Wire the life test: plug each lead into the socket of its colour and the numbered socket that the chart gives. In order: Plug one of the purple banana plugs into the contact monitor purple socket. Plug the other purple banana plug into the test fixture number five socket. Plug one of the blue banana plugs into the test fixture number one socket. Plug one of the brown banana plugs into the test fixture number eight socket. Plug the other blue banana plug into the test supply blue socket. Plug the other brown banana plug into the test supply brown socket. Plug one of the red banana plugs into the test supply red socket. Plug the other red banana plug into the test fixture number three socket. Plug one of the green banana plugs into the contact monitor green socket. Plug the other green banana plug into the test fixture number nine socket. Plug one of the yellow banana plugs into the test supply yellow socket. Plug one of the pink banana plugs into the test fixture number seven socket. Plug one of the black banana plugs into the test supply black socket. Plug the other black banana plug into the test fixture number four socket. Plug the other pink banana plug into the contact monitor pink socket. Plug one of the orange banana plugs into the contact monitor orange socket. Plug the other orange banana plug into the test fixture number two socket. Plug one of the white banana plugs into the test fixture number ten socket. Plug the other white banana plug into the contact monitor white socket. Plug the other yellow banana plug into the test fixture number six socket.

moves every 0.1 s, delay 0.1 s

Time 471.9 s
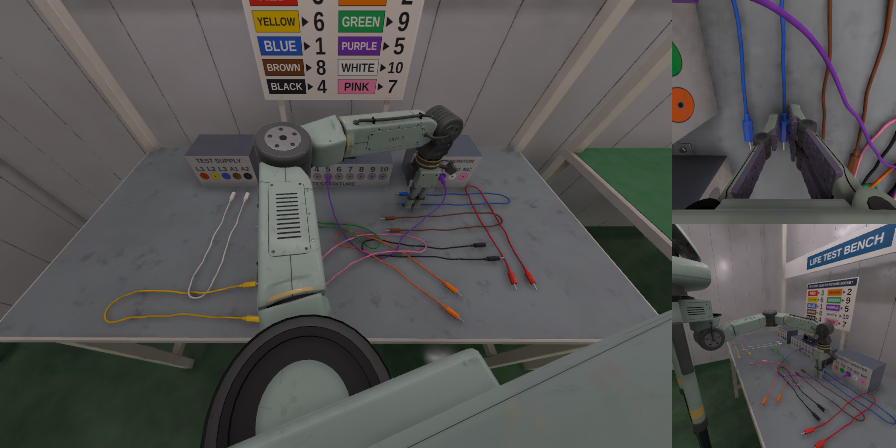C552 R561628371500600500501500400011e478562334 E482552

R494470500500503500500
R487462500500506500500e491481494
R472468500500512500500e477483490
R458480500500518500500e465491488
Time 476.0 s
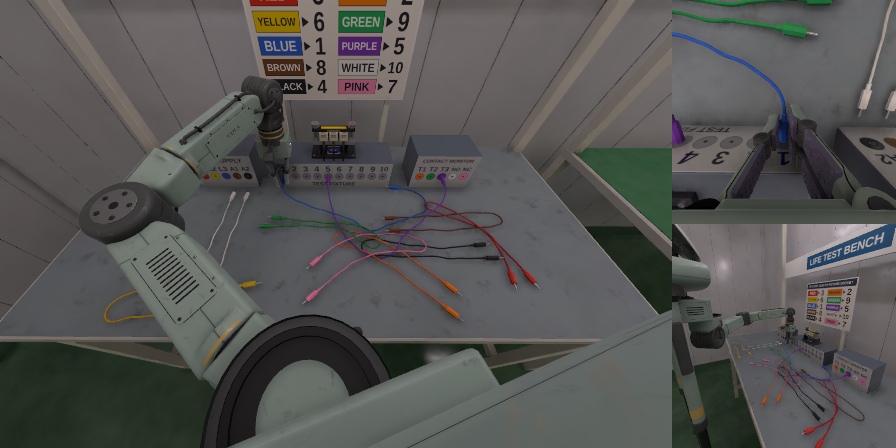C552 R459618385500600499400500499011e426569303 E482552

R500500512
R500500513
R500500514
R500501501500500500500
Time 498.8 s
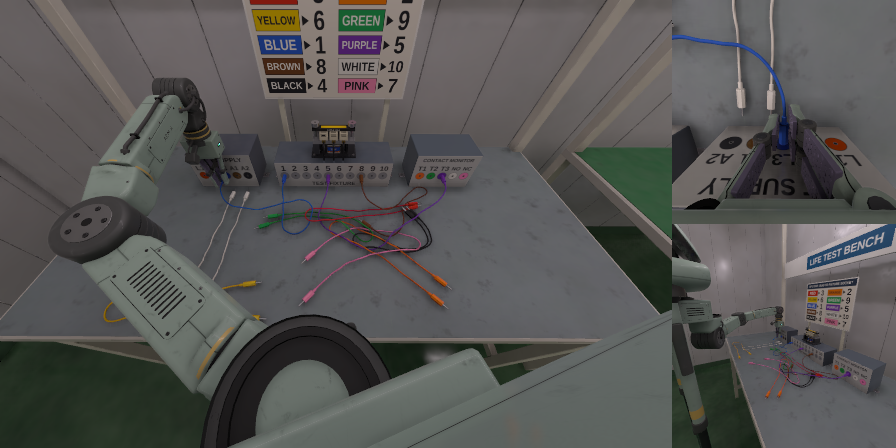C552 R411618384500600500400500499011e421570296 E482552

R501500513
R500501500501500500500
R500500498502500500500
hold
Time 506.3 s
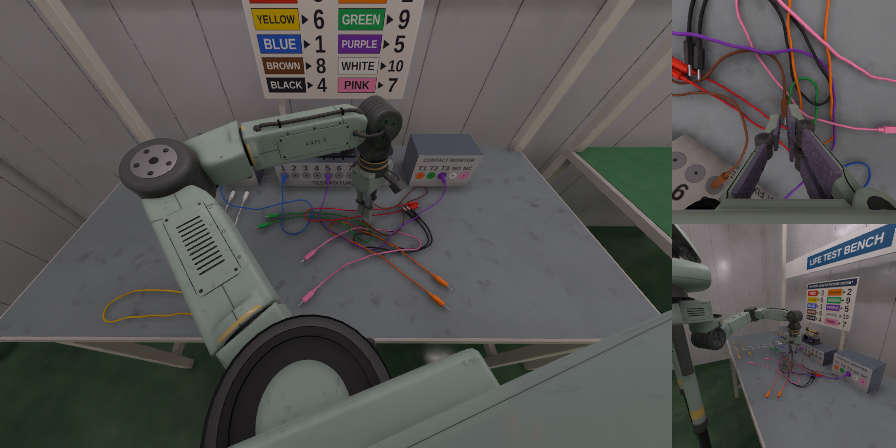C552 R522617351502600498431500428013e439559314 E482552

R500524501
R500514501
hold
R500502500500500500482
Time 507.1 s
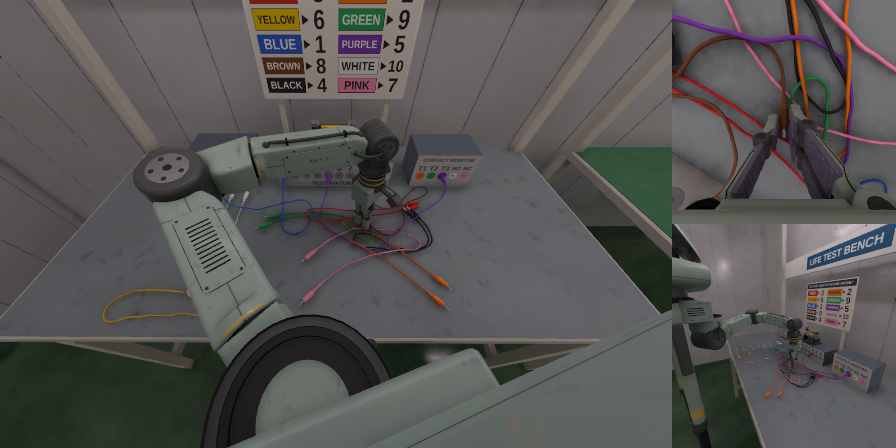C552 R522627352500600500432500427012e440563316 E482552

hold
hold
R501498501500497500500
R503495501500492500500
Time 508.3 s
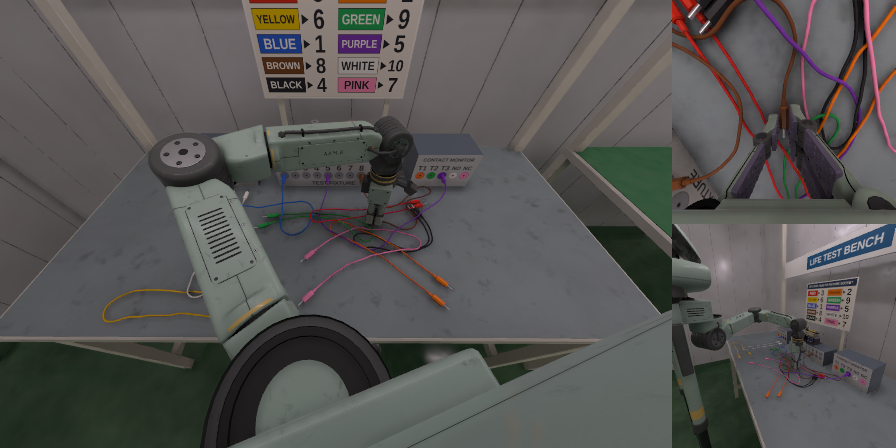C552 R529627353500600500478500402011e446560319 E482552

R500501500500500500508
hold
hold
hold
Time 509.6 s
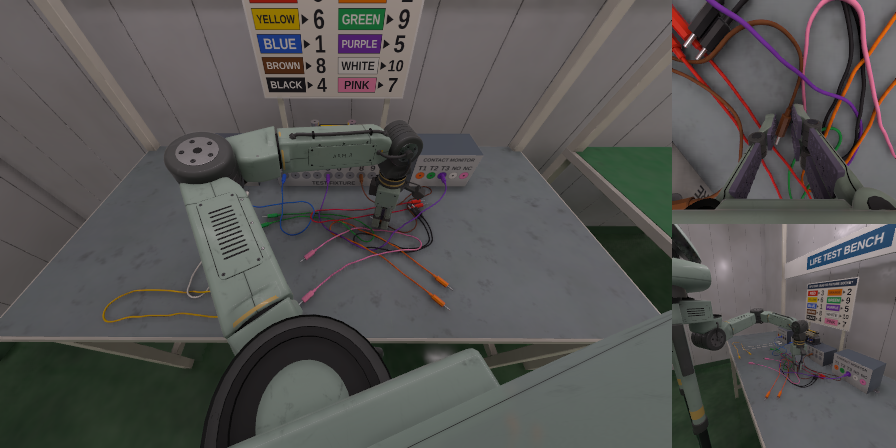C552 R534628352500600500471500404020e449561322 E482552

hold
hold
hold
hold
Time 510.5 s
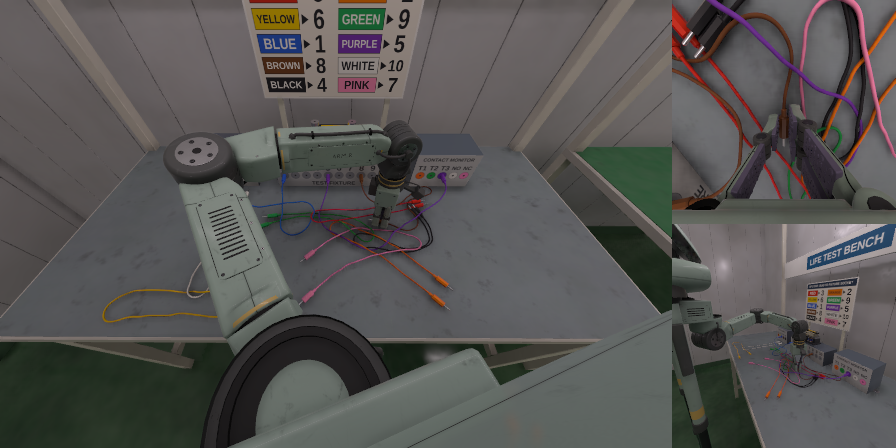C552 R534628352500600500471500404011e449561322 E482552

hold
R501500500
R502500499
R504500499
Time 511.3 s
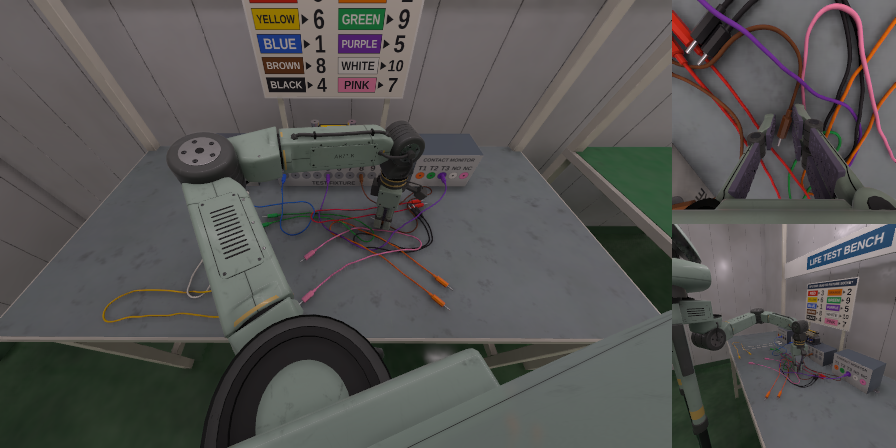C552 R536628352500600500471500404022e450561322 E482552

R500500499500500500479
R500500500
hold
hold
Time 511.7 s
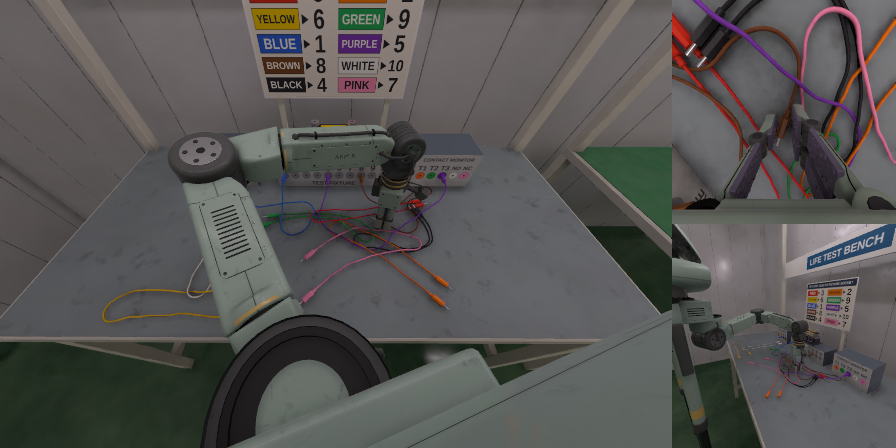C552 R536628351500600500471500404013e450561322 E482552

hold
hold
hold
hold
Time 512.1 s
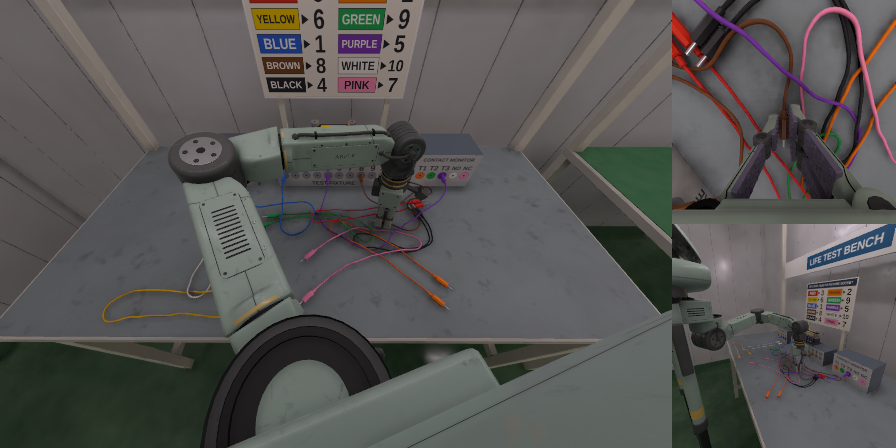C552 R536628352500600500471500404011e450561322 E482552

R500492500
R499483500
R494470503500502500500e498482494
R487463506500504500500e494481491
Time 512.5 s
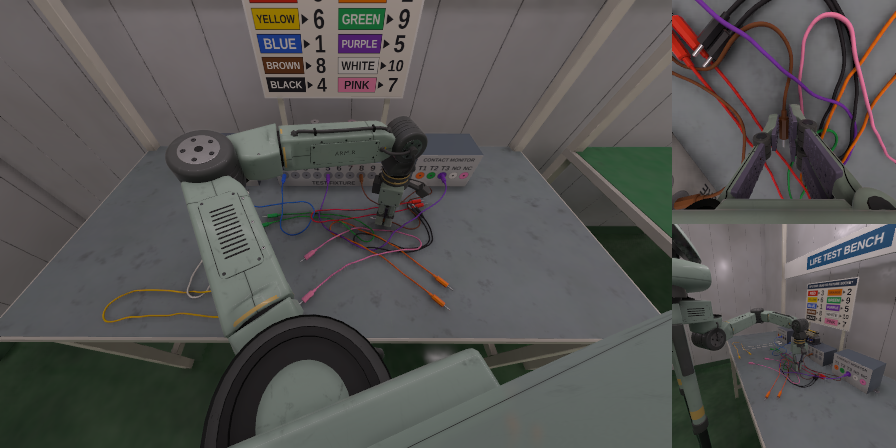C552 R536624351501600500471500404011e450560322 E482552

R473466513500508500500
R459478519500513500500
R448487524500516500500
R445494524500517501500e474505480
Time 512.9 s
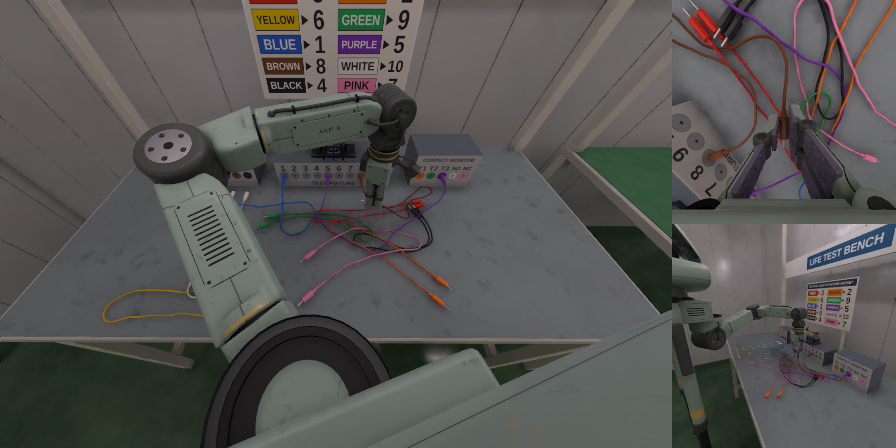C552 R522611358501600500457500410011e440556314 E482552

R444496522500516501500
R441497520500515501500
R439498515500514501500
R437499511500512501500e476505474
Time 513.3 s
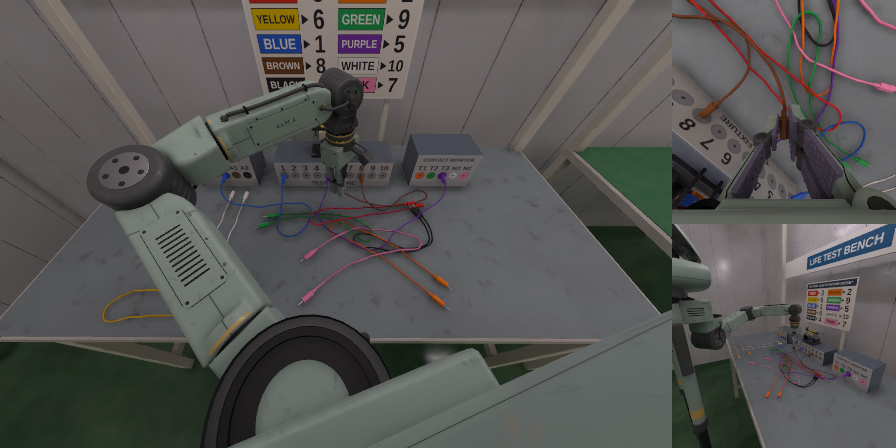C552 R497609367501600500437500422011e430560305 E482552

R436499507500511501500e477503472
R437500504500510500500e480504474
R435500504500509500500e480506472
R436500503501510501500e484505476
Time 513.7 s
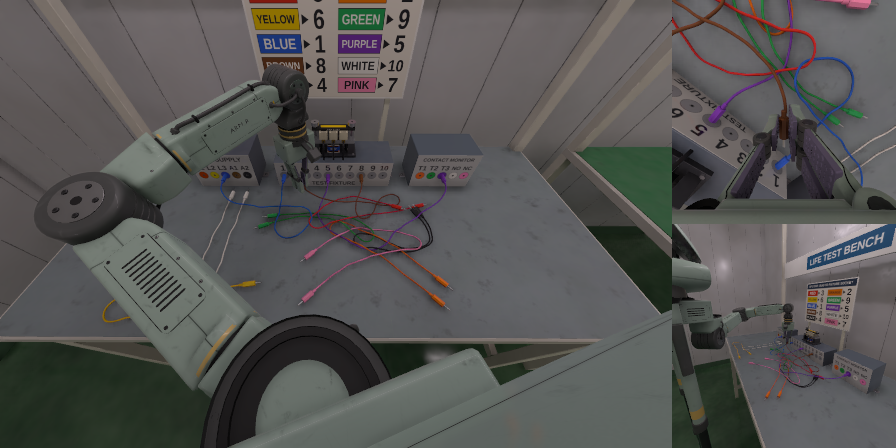C552 R473609369501600499427500432011e422561296 E482552

R438500502501514501500e487505479
R438500502500518501500e489505481
R442500502501524501500e491506484
R446501502501528501500e493504486
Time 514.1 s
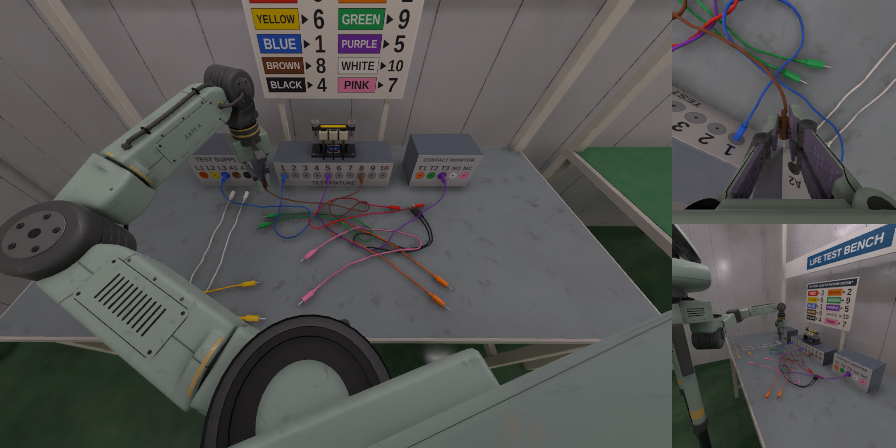C552 R443609370501600500413501452011e415565285 E482552

R452504504501530501500
R459507508501529501500
R472514516501522501500
R483519521501514501500
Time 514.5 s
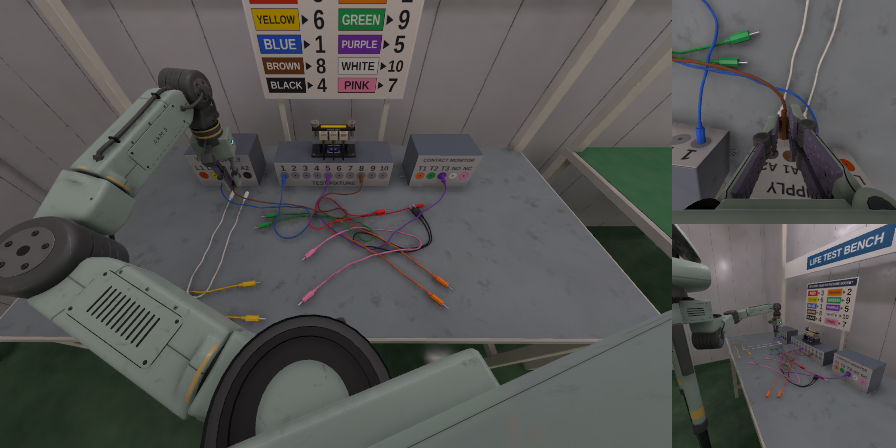C552 R425610372501600501401501487011e414567283 E482552

R493519521501507501500
R499514515
R501507508
hold
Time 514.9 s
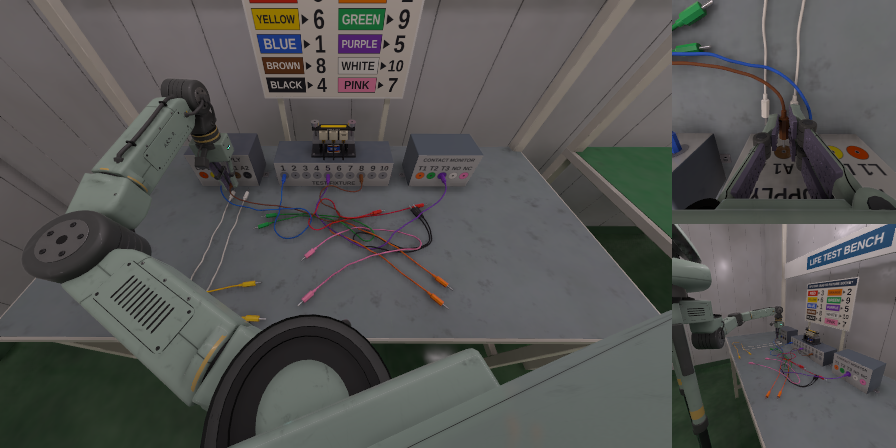C552 R420617380501600502400501500011e417571289 E482552

hold
hold
hold
R500500502
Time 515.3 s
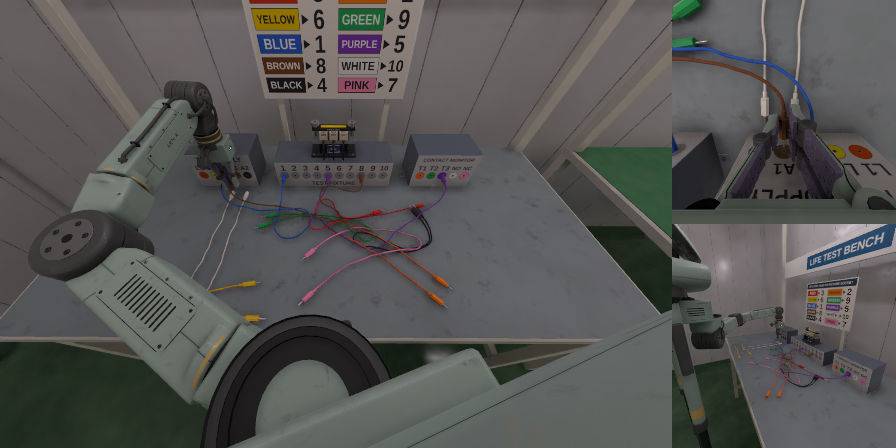C552 R420618380500600502400500500011e417571290 E482552

R500499504
R500499505e503496505
R500499506e504494507
R500500506e503497505
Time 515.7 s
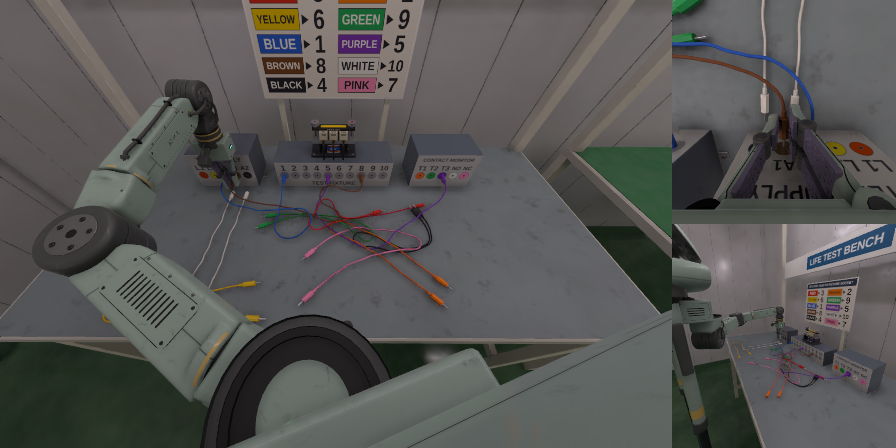C552 R420617382500600502400500500011e418569292 E482552

R500500506
R500500506
R500500507
R500500508
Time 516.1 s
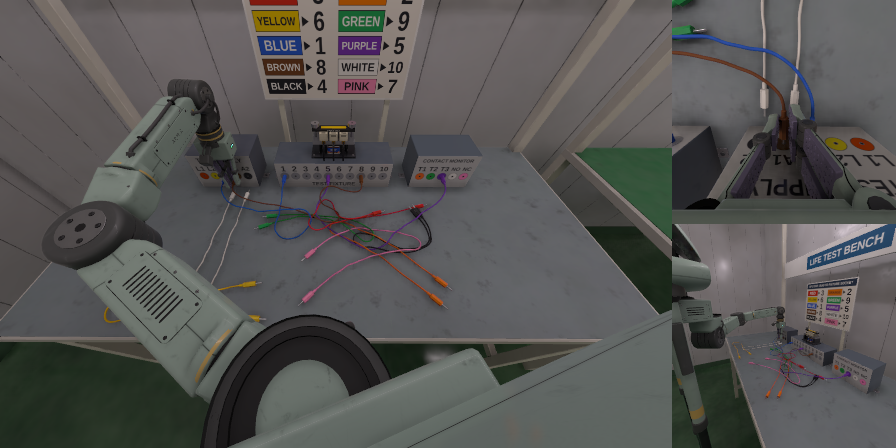C552 R420618384500600502400500500011e419570293 E482552

R500500508
R500500509
R500501511
R500501512
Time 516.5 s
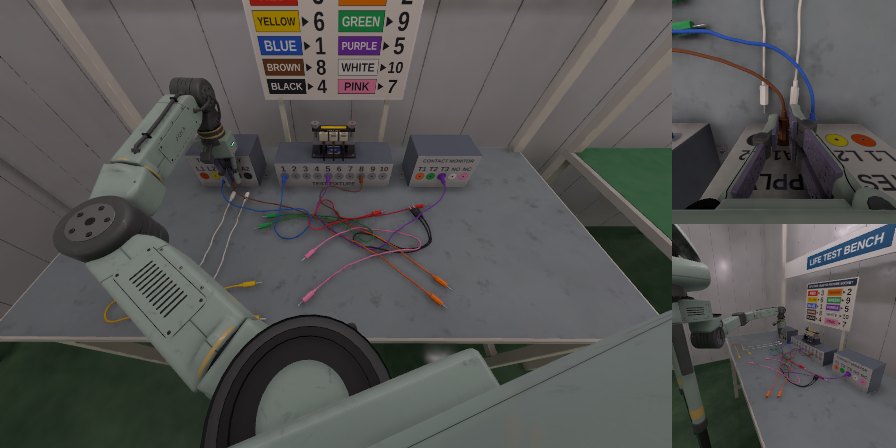C552 R420618386501600501400501500011e421570296 E482552

R500501511
R500501501500500500500
R500501500502500501500
hold
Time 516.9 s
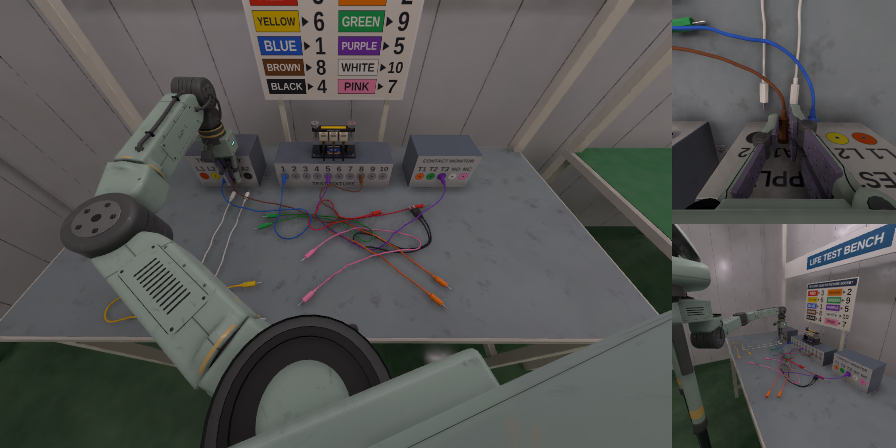C552 R420618386500600500400500500011e421570296 E482552

hold
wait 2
R501500501
R501500500501500500500
hold
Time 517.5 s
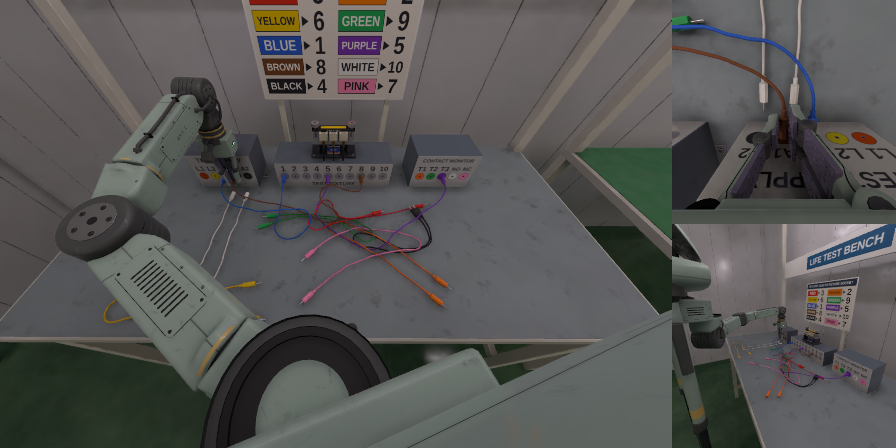C552 R420618386500600501400500499011e421570296 E482552

hold
R500500500501501499512
hold
R501500501
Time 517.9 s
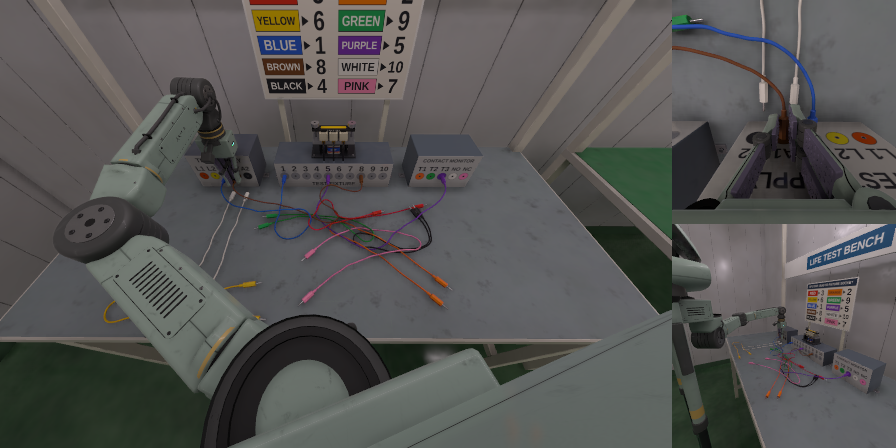C552 R420618386500600502400500500011e421571295 E482552

hold
hold
hold
R500500500
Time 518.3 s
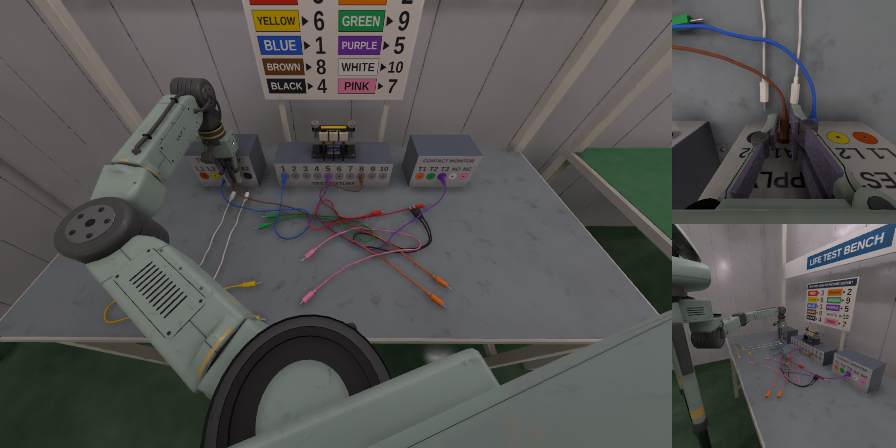C552 R421618386500600502400500500016e421571296 E482552

hold
hold
hold
R499493496
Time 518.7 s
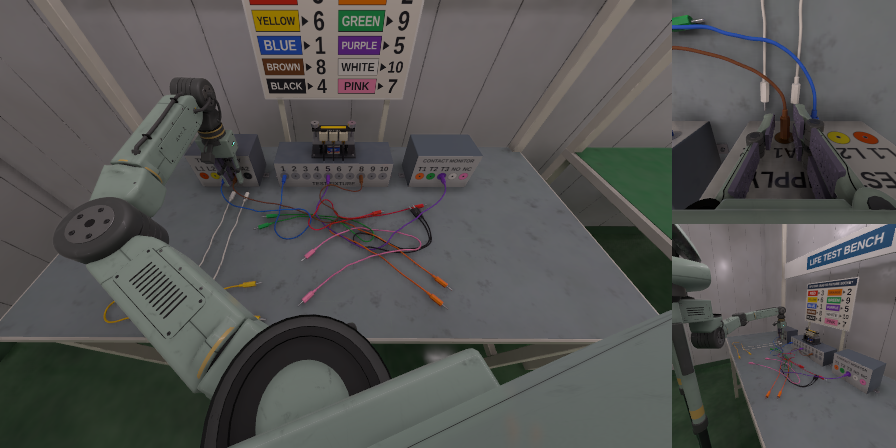C552 R420618386500600502400500500023e421571295 E482552

R501486490499500500513
R507478483499502500500
R517475480499506500500
R533481482499512500500e495490489
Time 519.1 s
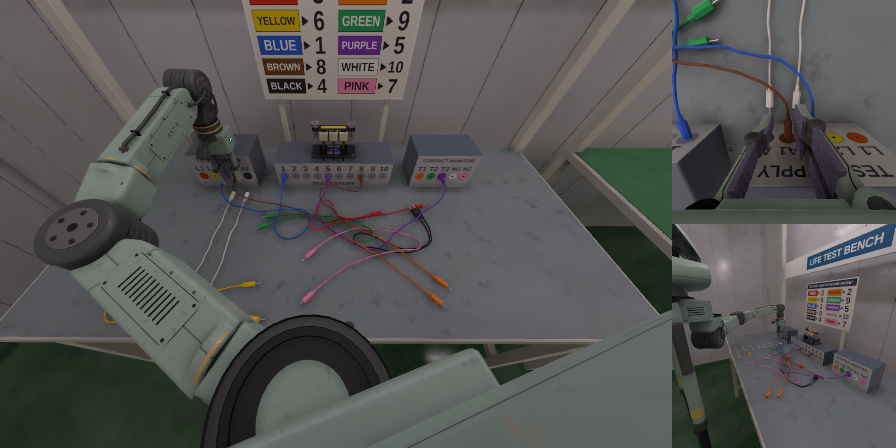C552 R423612381500600501400500502030e419568293 E482552

R549492485499516500500e498494495
R558499488499519500500e501498501
R562500489499521500500e504501507
R562500490500521500500e506491508
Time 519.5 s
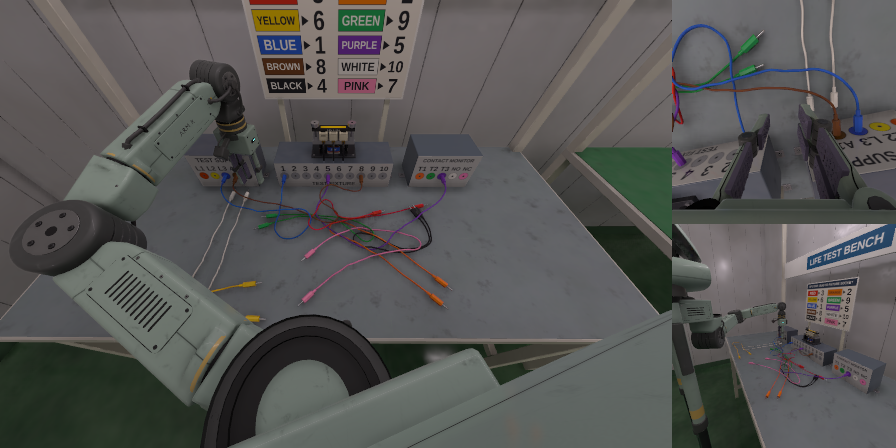C552 R443608375500600501404500527036e418566290 E482552

R562501489500520499500e508487510
R563501488499521499500e511491515
R562501489499521499500e513497519
R562501490500521499500e515498521
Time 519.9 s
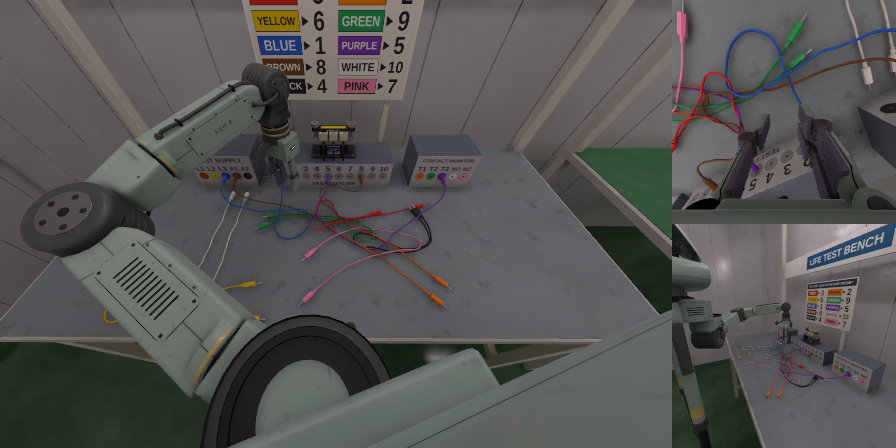C552 R470608370500600501416500554036e421562294 E482552

R563501489500521499500
R563501489500520500500
R561501489500520500500e525499528
R561503489499520499500e527499528
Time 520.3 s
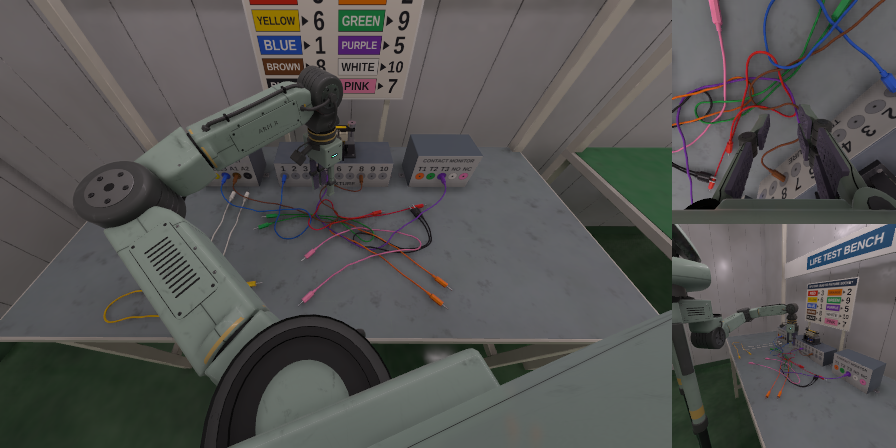C552 R500609365500600501439499580036e432561307 E482552

R560507489499520499500e529502528
R555512490500518499500e529506526
R549516491500516500500e527509523
R535515494500511500500e520507516
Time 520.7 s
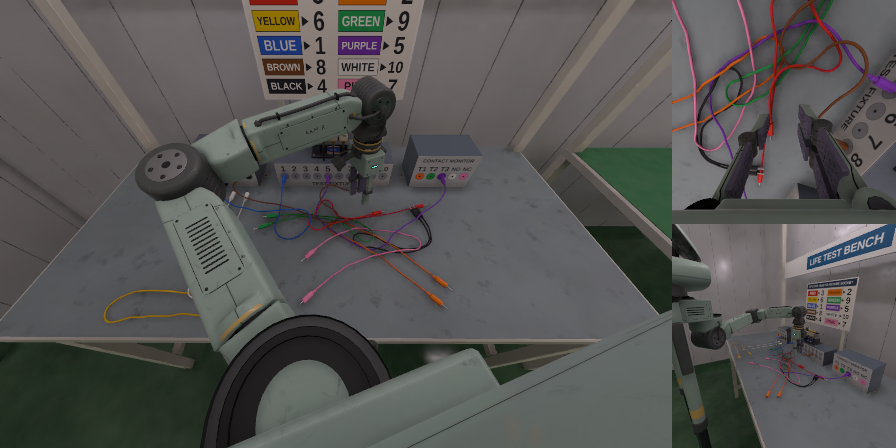C552 R521612361500600500460500592036e441562316 E482552

R522511497500507499500
R510505499
hold
R499500500500500500500
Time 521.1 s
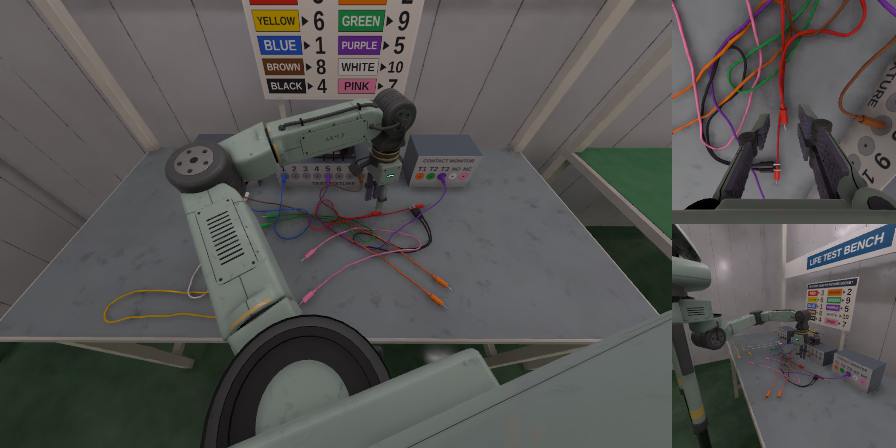C552 R529616360500600500469500595036e448565322 E482552

R499500500
hold
hold
R500504500500498502487
R500510499499495504500
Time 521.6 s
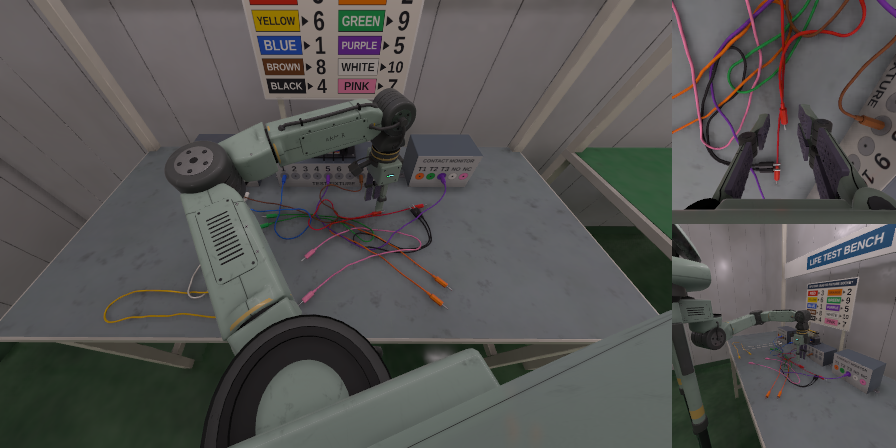C552 R529616360500600500469500595036e448565322 E482552

R501518499498494506500
R501523500498494506500
R501522500499496504500
R500516499
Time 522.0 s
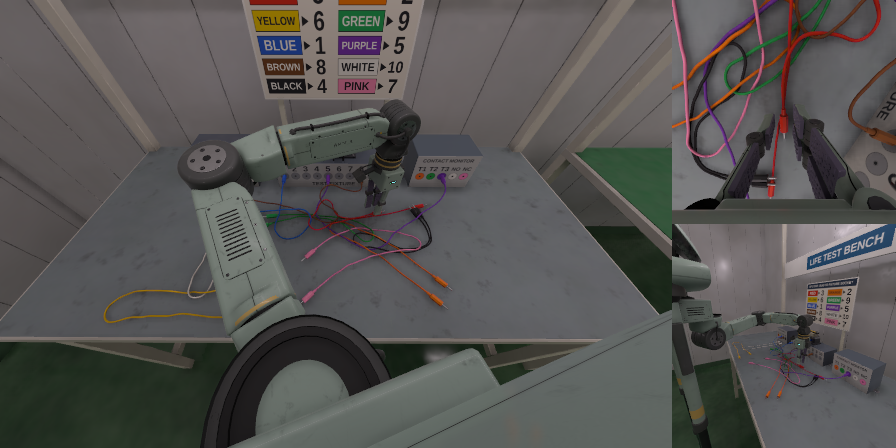C552 R530623360493600497462500592023e452566324 E482552

Re500501500
R500501500500500500477
R500499500
R500501500
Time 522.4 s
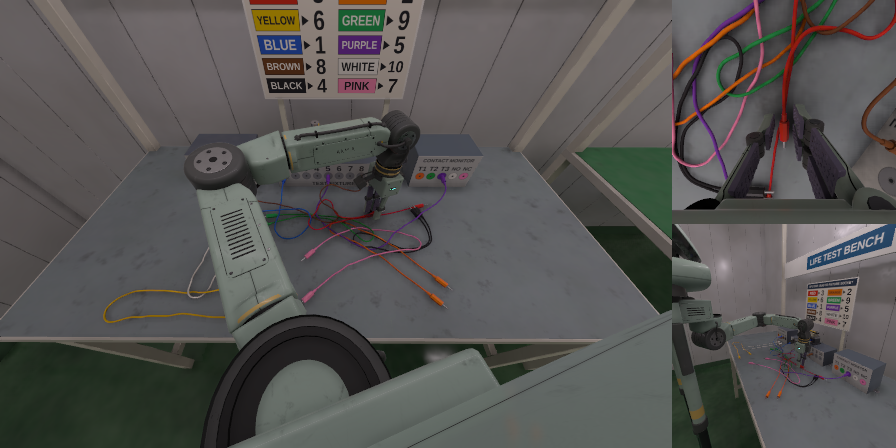C552 R530627360492600497460500592021e452567325 E482552

hold
hold
hold
hold
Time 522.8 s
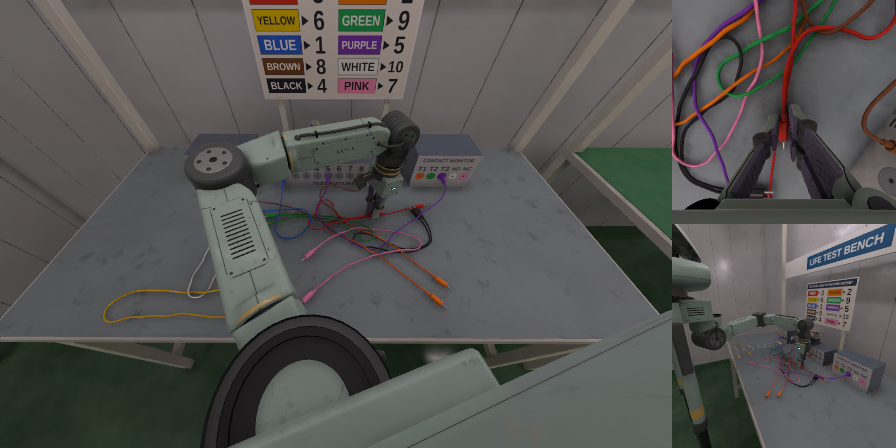C552 R530627360492600497460500592012e452567325 E482552

R500492500500500499500
R499481500500499498500
R493468502501494497500e492485493
R486462503502487497500e486481488
